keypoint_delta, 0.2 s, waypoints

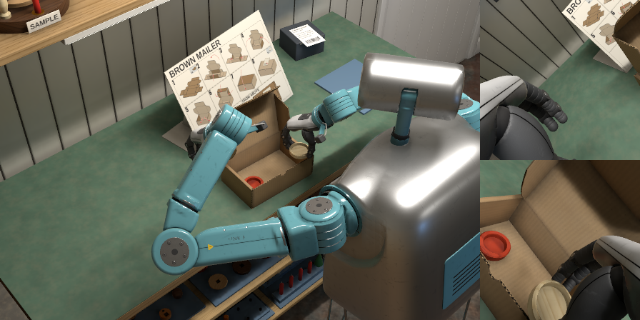R 153 1304 1399, 0 100 0, -79 0 62, 51, tips 15 10 125, 22 76 125, 4 77 126. L -83 1124 1155, 0 100 -1, 66 -1 -75, 50, tips 15 -15 125, 21 -79 126, 4 -79 125. Base. Camera 2197, 0 69 72, 100 1 0

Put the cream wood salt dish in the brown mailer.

R465510505487500508513500492t500517499i499490498m500492498 L500500499503500498498500505t500500500i500500500m500500500 B500500500
